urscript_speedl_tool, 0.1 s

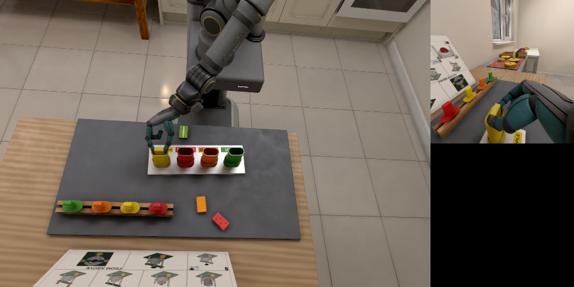R -89 667 308, 0 68 -73, -100 -3 -2, 12, tips 13 22 104, 13 57 105, 5 37 59. Base. Camera 782, 9 90 44, 100 -10 0

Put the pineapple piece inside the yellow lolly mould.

speedl(in_tool([0.000, 0.000, 0.000, 0.00, 0.00, 0.00]), a=5)
rq_move(219)
set_thumb([0.004, -0.016, 0.000])
set_index([0.000, 0.016, 0.001])
set_middle([0.000, 0.000, 0.000])
set_base([0.000, 0.000, 0.00])
